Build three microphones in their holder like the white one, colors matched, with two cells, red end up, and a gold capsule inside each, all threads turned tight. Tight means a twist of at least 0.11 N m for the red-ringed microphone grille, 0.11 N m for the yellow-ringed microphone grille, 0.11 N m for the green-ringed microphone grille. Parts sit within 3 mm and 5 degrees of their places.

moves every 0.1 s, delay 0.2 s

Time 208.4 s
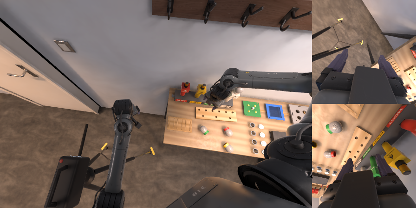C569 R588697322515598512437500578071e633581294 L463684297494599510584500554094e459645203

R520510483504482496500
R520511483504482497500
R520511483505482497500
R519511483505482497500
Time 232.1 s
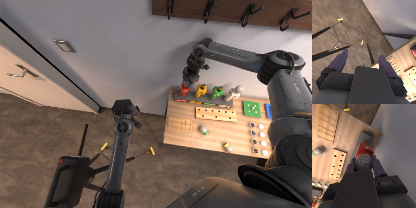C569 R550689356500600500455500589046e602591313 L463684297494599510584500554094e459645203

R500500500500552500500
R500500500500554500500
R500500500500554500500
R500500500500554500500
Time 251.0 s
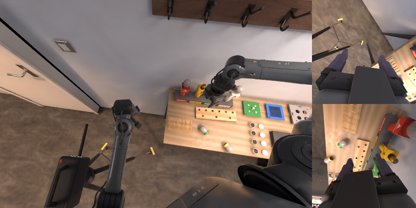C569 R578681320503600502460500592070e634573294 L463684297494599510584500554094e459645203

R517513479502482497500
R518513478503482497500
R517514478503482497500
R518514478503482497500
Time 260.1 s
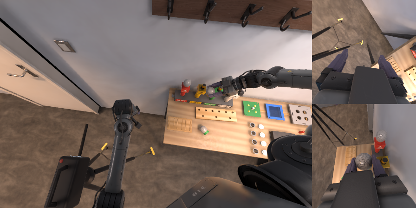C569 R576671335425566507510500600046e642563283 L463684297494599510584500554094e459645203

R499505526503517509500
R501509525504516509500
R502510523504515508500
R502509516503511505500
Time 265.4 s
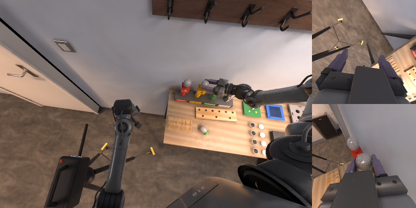C569 R575685353419540544548499588046e631587293 L463684297494599510584500554094e459645203

hold
R500501500499501499500
R500501500498501496500
R500501501496500492500
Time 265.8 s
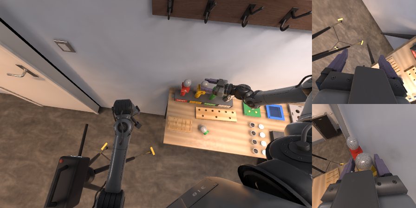C569 R575685353420540544548500588060e631587293 L463684297494599510584500554094e459645203

R500501501493500488500
R501501500491500485500
R501502499491500484500
R500502499491500484500
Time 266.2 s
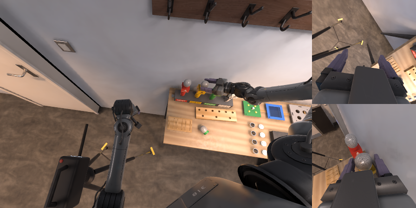C569 R575686353427554541549499587060e635578292 L463684297494599510584500554094e459645203

R500502499490499483500
R501502499490500483500
R502503499490500484500
R502503499490500484500
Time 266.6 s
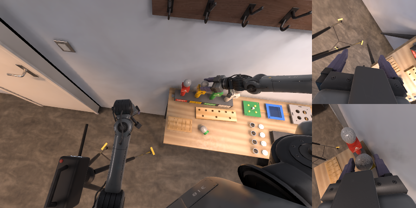C569 R575686353443576532548499588060e637572290 L463684297494599510584500554094e459645203

R501502499490500484500
R501502499490500483500
R502503498490500483500
R502503498491500484500
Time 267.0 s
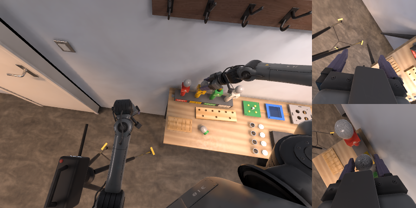C569 R576688353464591520548500588060e633574294 L463684297494599510584500554094e459645203

R502502499491500484500
R502502499491500484500
R501501499492500487500
R501501499494497490500e481504515
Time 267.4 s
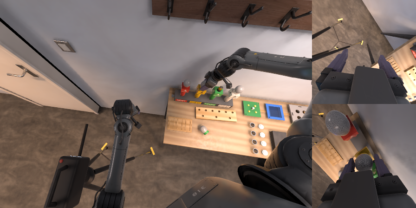C569 R577688352488599507548500588060e625578303 L463684297494599510584500554094e459645203

R502501499497480494500
R501500500500462498500
R501501499500454499500
R500501500500453500500
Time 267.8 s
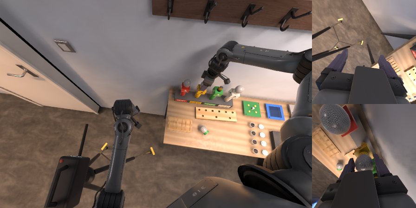C569 R578688352500600500528500596060e620579307 L462684297494599510584500554094e459645203

R499500500500452500500e498494503
R500500500500456500484
R499500501500474500500
R500500500500494500500
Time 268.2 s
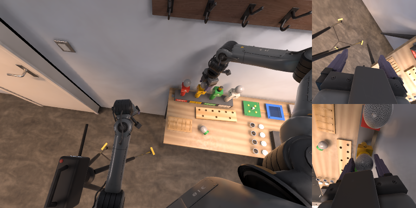C569 R578689352500600500457500590060e619577308 L463684297494599510584500554094e459645203

R500500500500502500500
R501500500500507500500
R500500500500523500496
R500500500500540500500
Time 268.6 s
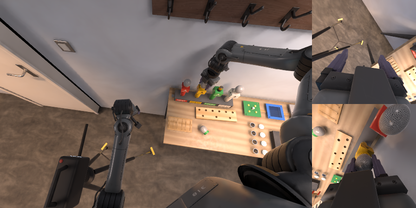C569 R578688352500600500447500585046e619577308 L463683297494599510584500554094e459645203

R500500500500547500500
R500500500500549500500
R500500500500549500500
R501500500500549500500
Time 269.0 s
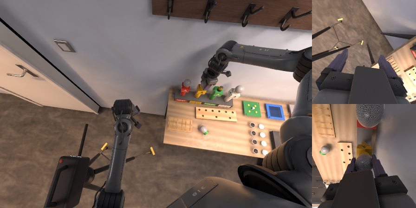C569 R578688352500600500505500600046e619578307 L463683297494599510584500554094e459645203

R500500500500549500500
R500500500500548500500e500500500
R500500500500548500500
R500500500500549500500
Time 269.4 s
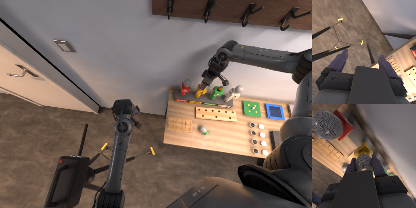C569 R578688352500600500572500569046e620579306 L463683297494599510584500554094e459645203

R500500500500549500500
R500500500500549500500
R500500500500549500500
R500500500500545500500
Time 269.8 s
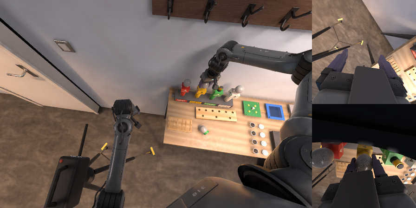C569 R578688352500600500600500502046e620581306 L463683297494599510584500554094e459645203

R500500501500527500500e499499501
R500500501500509500500
hold
hold
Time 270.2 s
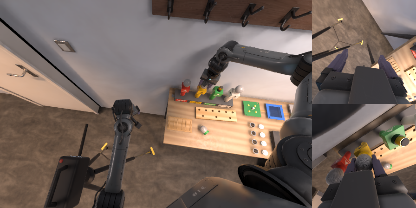C569 R578689352500600500587500451046e620581306 L463683297494599510584500554094e459645203

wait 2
R500500500500499500510
R500500500500497500508
R500500500500496500500
R500500500500493500500
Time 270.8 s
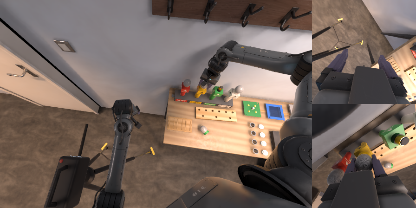C569 R578689352500600500588500452046e620581306 L463684297494599510584500554094e459645203

R500500500500475500500
R500500500500456500500
R500500500500448500500
R500500500500446500500
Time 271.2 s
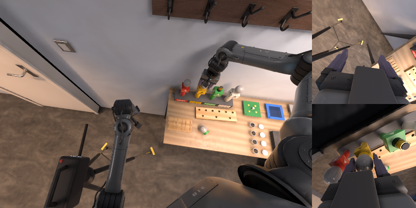C569 R578689352500600500598500479054e620581306 L463684297494599510584500554094e459645203

R500500500500446500500e499495502
R500500500500446500500
R500500500500446500500
R500500499500446500500
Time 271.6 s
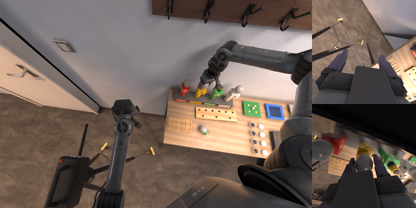C569 R578689352500600500582500558054e619579307 L463684297494599510584500554094e459645203

R500500500500445500500
R501500500500446500500
R500500500500446500500e498496502
R500500500500450500489
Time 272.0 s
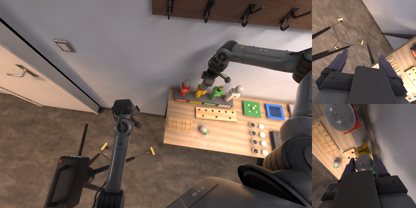C569 R578688352500600500511500599054e619578307 L463683297494599510584500554094e459645203

R500500501500470500500
R500500500500492500500
R500500499500502500500
R500500500500507500500
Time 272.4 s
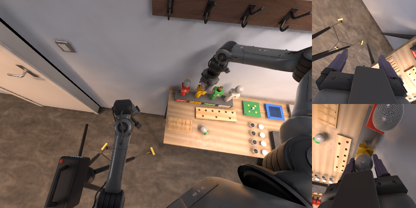C569 R578689352500600500456500590054e619578307 L463684297494599510584500554094e459645203

R500500500500525500500
R500500500500545500500
R500500500500553500497
R500500500500554500500e500501500
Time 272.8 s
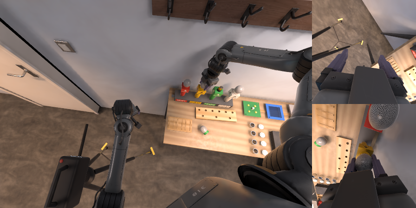C569 R578689352500600500482500598046e619579307 L463684297494599510584500554094e459645203

R500500500500554500500
R500500500500554500500
R500500500500554500500
R500500500500555500500
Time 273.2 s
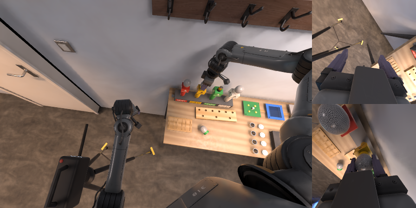C569 R578689352500600500561500579046e620580306 L463684297494599510584500554094e459645203

R500500501500555500500e500501500
R500500501500554500500
R500500500500554500500
R500500499500550500508
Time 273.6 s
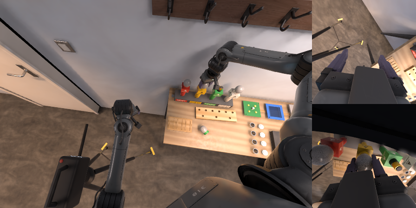C569 R578689352500600500600500508046e620581306 L463684297494599510584500554094e459645203

R500500500500530500500
R500500500500508500500
R500500500500498500500
R500500500500493500500
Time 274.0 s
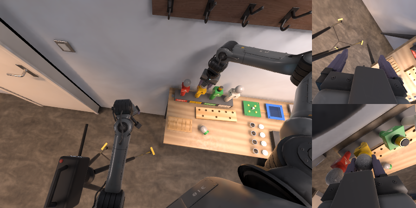C569 R578689352500600500588500452048e620581306 L463683297494599510584500554094e459645203

R500500500500475500500
R500500500500455500500e499495502
R500500500500447500500
R500499501500446500500
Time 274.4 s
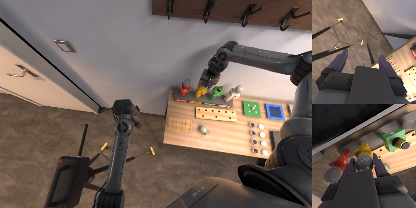C569 R578689352500600500598500478054e620580306 L463683297494599510584500554094e459645203

R500500500500446500500
R500500500500446500500
R500500500500446500500
R500500500500446500500e498494503
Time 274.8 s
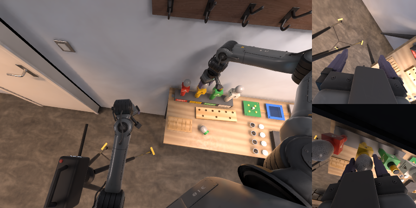C569 R578689352500600500582500558054e620579306 L463683297494599510584500554094e459645203

R500500500500445500500
R500500500500446500500
R501501499500446500500
R500500500500450500490
